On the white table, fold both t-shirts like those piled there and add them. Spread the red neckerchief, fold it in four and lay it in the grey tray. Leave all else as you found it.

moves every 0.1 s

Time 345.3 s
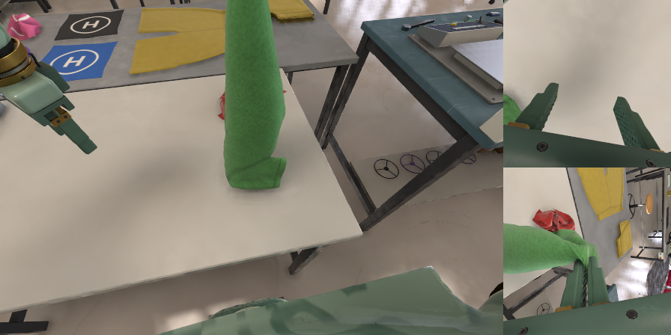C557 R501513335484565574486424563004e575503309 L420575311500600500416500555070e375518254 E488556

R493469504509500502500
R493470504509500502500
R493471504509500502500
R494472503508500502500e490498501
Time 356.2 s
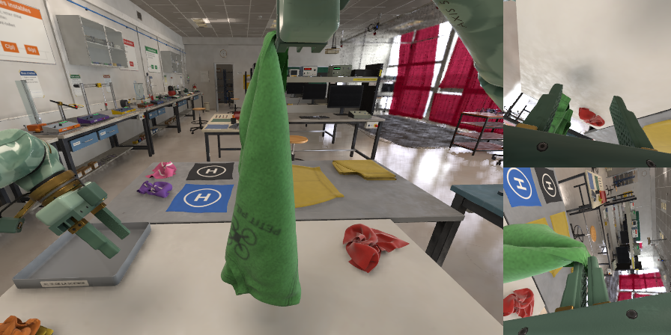C523 R509489336494531595498405531004e572511292 L435577332559581499475519595060e376545266 E497522

L503492508505506487500
L504492508505506487500
L505492508505506487500
L505492509505506487497e506514507
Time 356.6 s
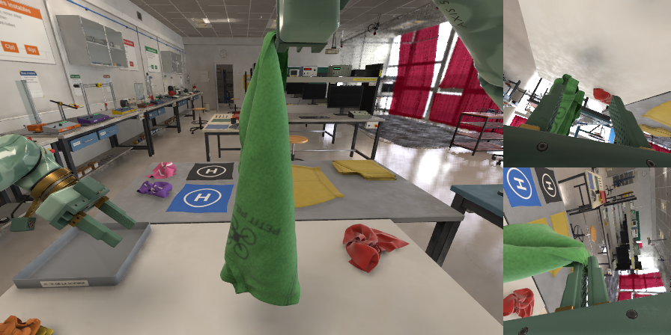C523 R509489336495531595498405531004e572511292 L436574335573569498488516598057e378549268 E497522

L506493509505505487500e509523510
L506493508504505488500e513529513
L506494507504505488500e515529513
L506494507504505488500e517527513
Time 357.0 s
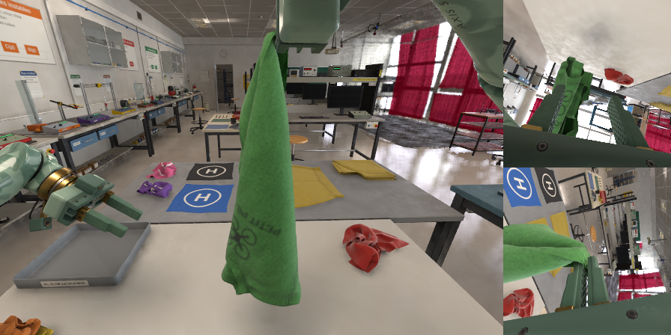C523 R509489336495531595498405531004e572511292 L439571339583555495498511599054e383560273 E497522

L506494507504505489500e519524513
L506495507504505489497e521521514
L506495507504504490500e522518513
L506495506503504490500e523515513
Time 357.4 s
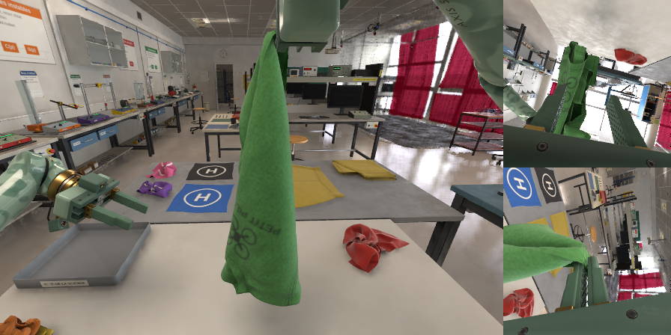C523 R509489336495531595498405531004e572511292 L441569342590543492506506600051e391568278 E497522

L506495505503504491500e523512513
L505496505503504492500e522510512
L503498503502502495500e514505508
L502499501
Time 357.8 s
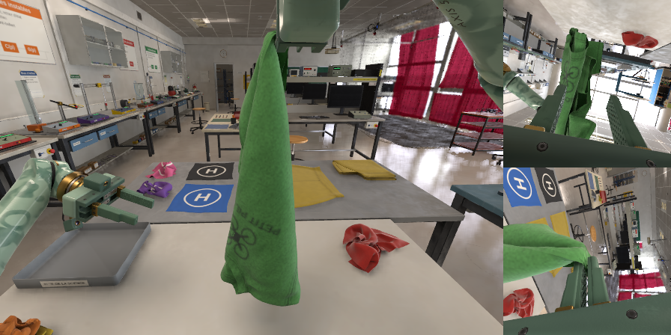C523 R509489336495531595498405531004e572511292 L443567345594531489512500599051e399572282 E497522

hold
hold
hold
hold
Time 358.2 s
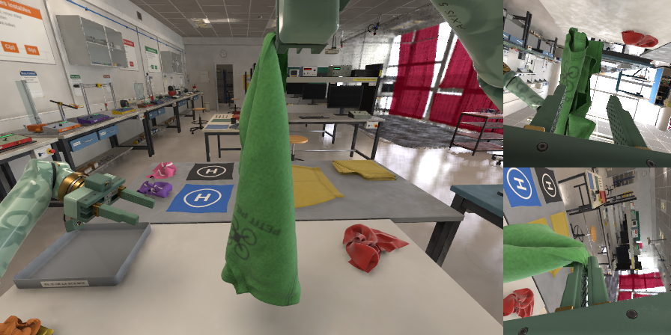C523 R509490336494531595498405531004e572511292 L443567345594531489512500599051e400573283 E497522

hold
hold
hold
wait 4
L505502500500501499497
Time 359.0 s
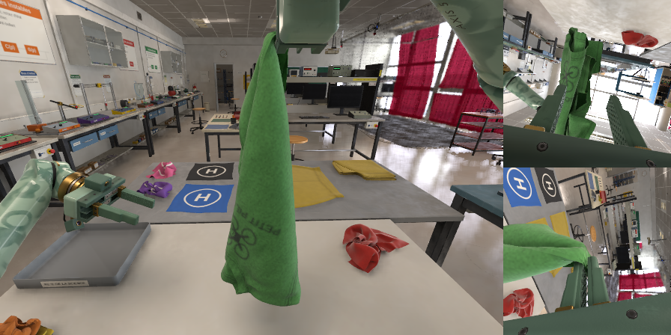C523 R509489336495531595498405531004e572511292 L443567345594531489512500599051e400573283 E497522

L510505500500502499500
L514507501500502499500
L515507502500502498500
L516507501499503498500
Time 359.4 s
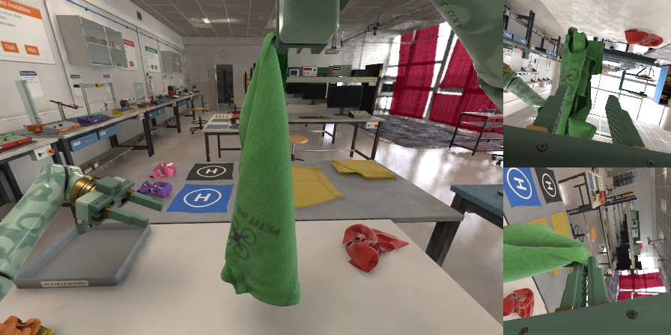C523 R509489336495531595498405531004e572511292 L448570346595529486515500599048e403574284 E497522

L517508501499503498497
L518508502500502498500
L518508502500502498500
L518508501500503498500
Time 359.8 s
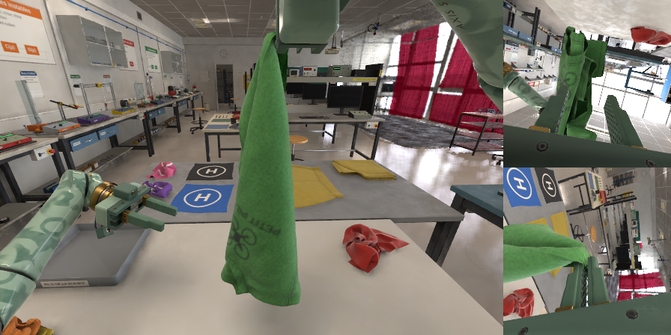C523 R509489336495531595498405531004e572511292 L455573346595526482518500598045e408576286 E497522

L518508502500503499497
L517508502500502499500
L517508501500502498500
L516508501499502498500
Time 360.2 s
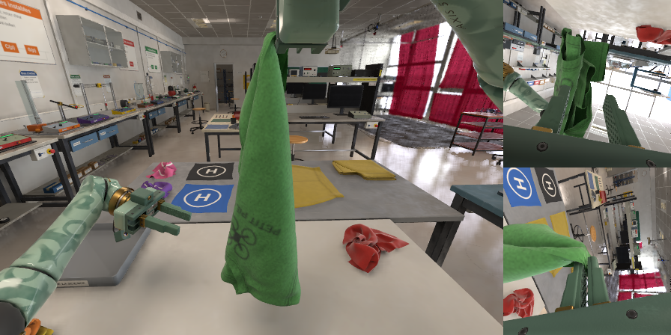C523 R509489336495531595498405531004e572511292 L462577347595524479522500598042e413577288 E497522

L516507502499502498500
L514506501500502499500
L512505500500502499497
L507503500
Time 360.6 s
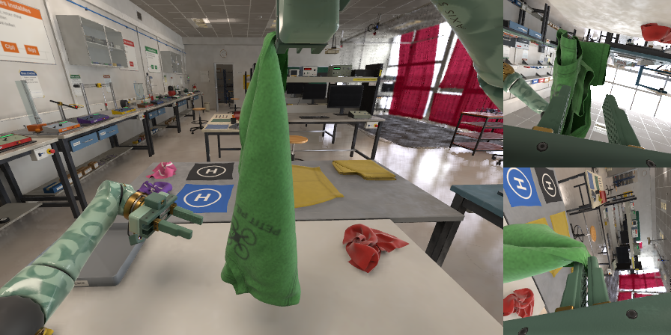C523 R509489336495531595498405531004e572511292 L468580348595521475525500597039e418576290 E497522

hold
hold
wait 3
L501499499
L504499499500501500500
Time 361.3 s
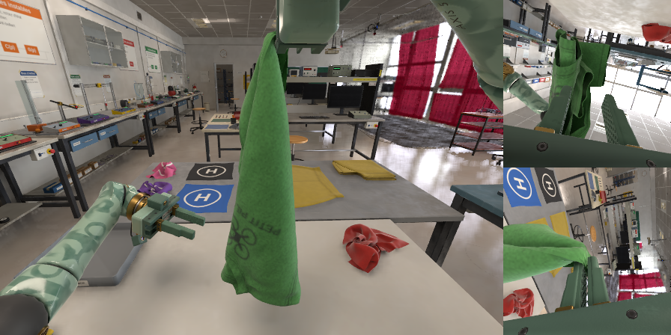C523 R509489336494531595498405531004e572511292 L469580348594521475526500597039e419576290 E497522

L509500499500502500500
L512500499500502500500
L513500498501502500500
L513500498501502500500
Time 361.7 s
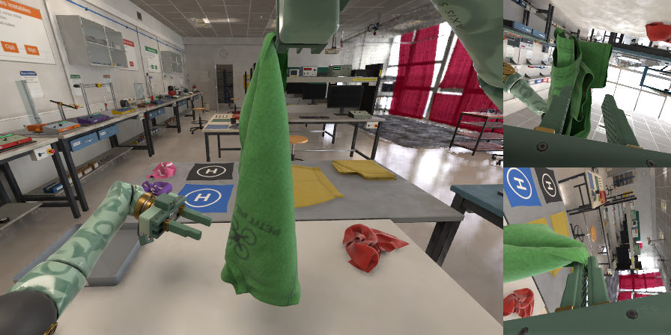C523 R509490336495531595498405531004e572511292 L473581348594521472528500596039e422575291 E497522

L514500497500503500503
L516500497500503500500
L516500497500503500500
L516500496500503500500
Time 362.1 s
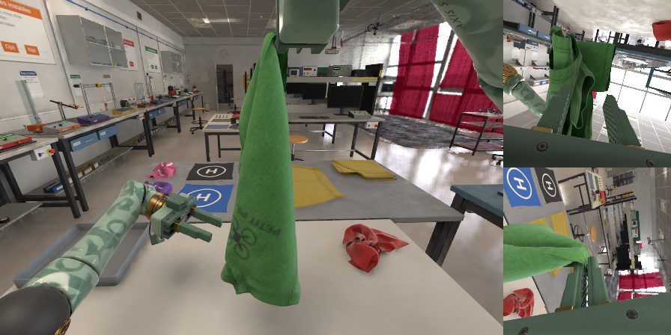C523 R509489336495531595498405531004e572511292 L480581347593521468532500595042e426574292 E497522

L515500496500503500500
L516501495500502500500
L516500495500502500500
L515500495
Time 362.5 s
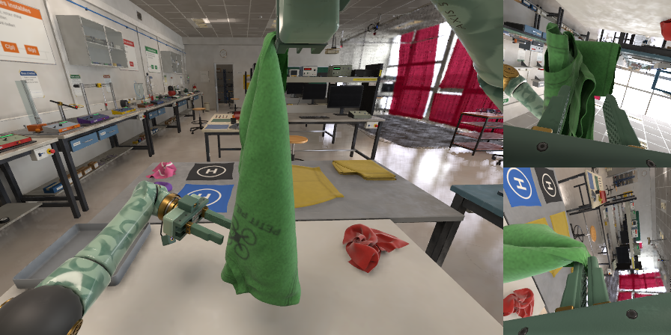C523 R509489336495531595498405531004e572511292 L486581345591521465536500593042e430575292 E497522

L515500495500501500500
L514501494500501500500
L514500494500501500500
L513500494500501500500
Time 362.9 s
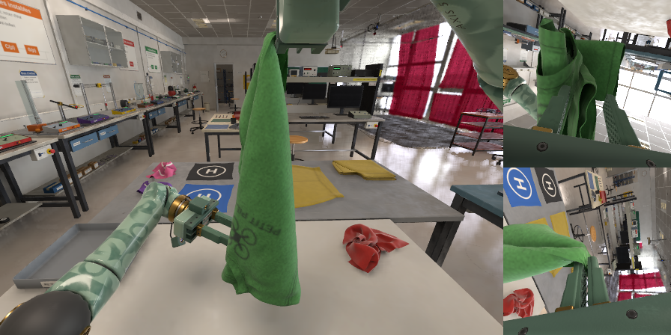C523 R509489336495531595498405531004e572511292 L493582343591521464537500593042e433577292 E497522

L512500495500501500500
L511500495500501500500
L510500495
L506500496
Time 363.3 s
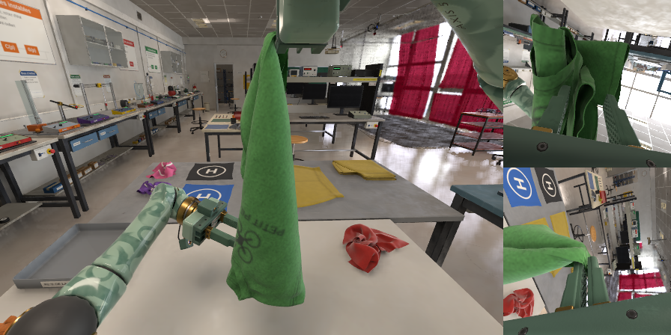C523 R509489336495531595498405531004e572511292 L497582341590521462539500592042e435579291 E497522

hold
hold
hold
hold
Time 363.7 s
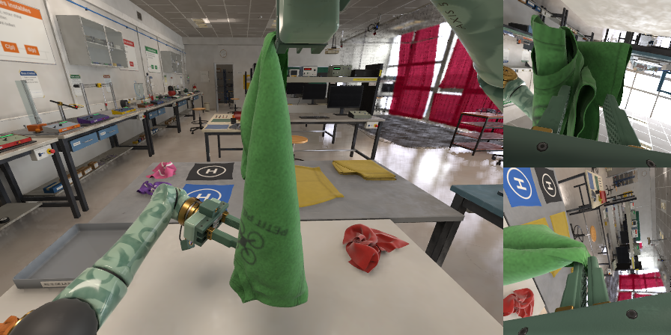C523 R509489336494531595498405531004e572511292 L498582341590521462538500592042e435580291 E497522

hold
hold
hold
hold
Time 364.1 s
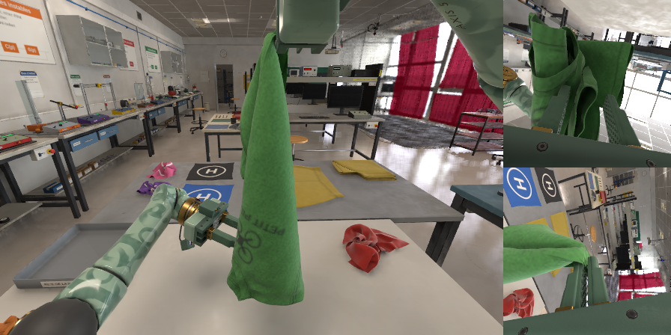C523 R509489336494531595498405531004e572511292 L498582341590521462538500592042e435580291 E497522

hold
hold
hold
hold
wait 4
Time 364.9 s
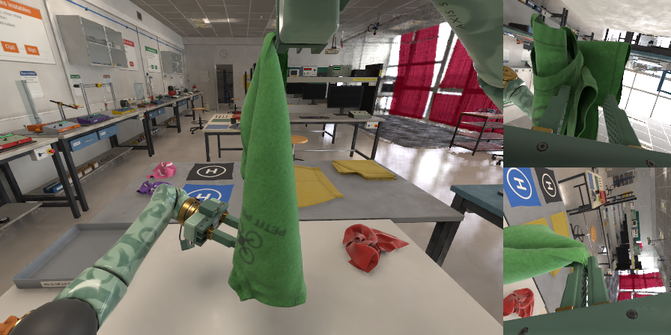C523 R509489336494531595498405531004e572511292 L498582341590521462538500592042e435580291 E497522

hold
hold
hold
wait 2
L502500499
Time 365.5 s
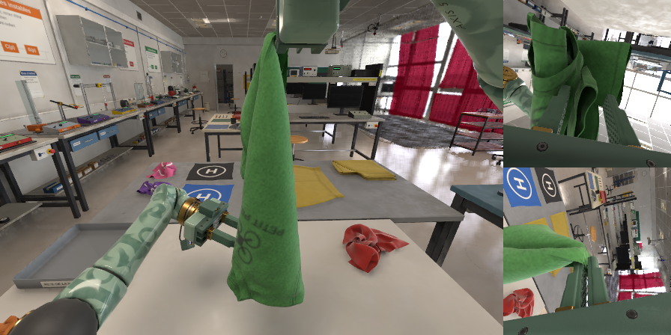C523 R509489336494531595498405531004e572511292 L498582341590521462538500592042e435580291 E497522

L504501499500500500497
L505501498
L505501498
L506501498
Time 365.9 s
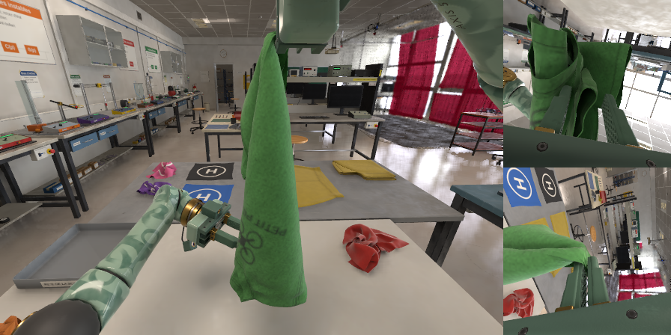C523 R509489336495531595498405531004e572511292 L499583341590521462539500592039e436580291 E497522

L506501498
L505501498
L504501498
hold
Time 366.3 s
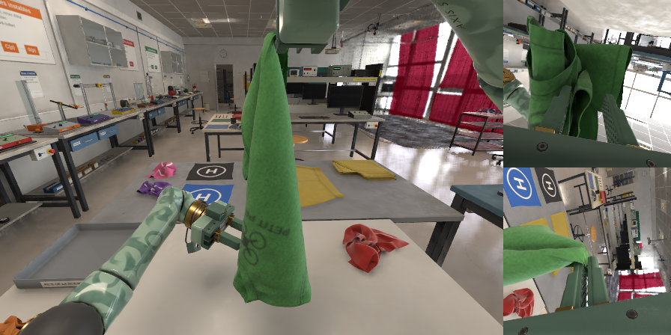C523 R509489336495531595498405531004e572511292 L502583340590521462539500592039e437581290 E497522

hold
hold
hold
hold
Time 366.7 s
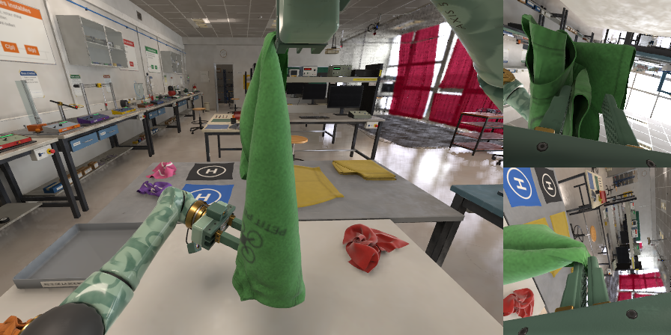C523 R509489336494531595498405531004e572511292 L502583340590521462538500592039e437581290 E497522

hold
hold
L500499499500500500489
hold
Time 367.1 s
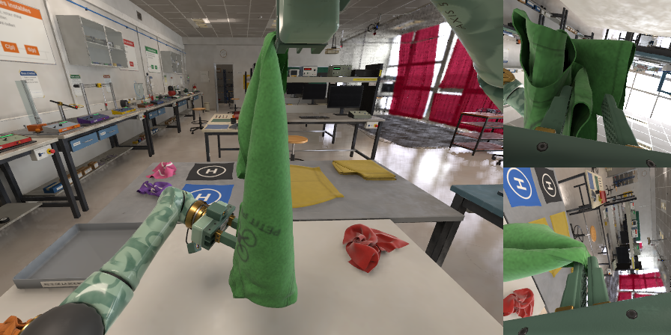C523 R509489336494531595498405531004e572511292 L502583340590521462538500592038e437581290 E497522

hold
hold
L500500499500500500491
hold
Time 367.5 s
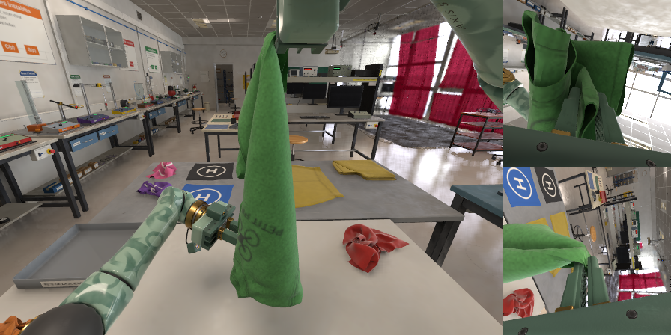C523 R509489336494531595498405531004e572511292 L502583340590521462538500592019e437581290 E497522

L500499500500500500490
L500499500
hold
hold
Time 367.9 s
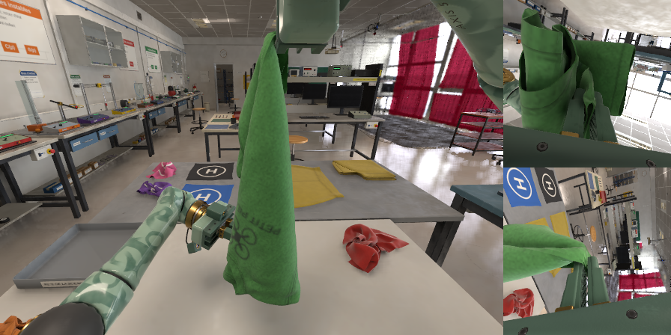C523 R509489336494531595498405531004e572511292 L502583340590521462538500592008e437581290 E497522

L500499499500500500495
hold
hold
L500500499
